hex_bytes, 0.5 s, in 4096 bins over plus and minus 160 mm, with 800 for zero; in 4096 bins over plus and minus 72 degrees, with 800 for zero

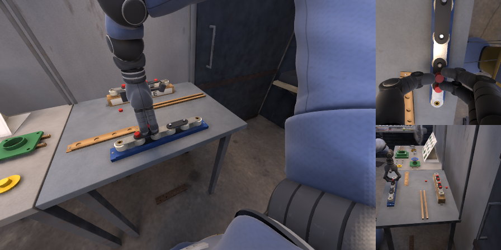R -149 304 348, -1 100 -1, 44 0 -90, 8, tips 0 -17 158, 15 15 160, -15 12 159. Base. Camera 385, 0 64 77, 100 0 0

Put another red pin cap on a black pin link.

8887FB8187F9829800FFF800800800800800800800800800800800800
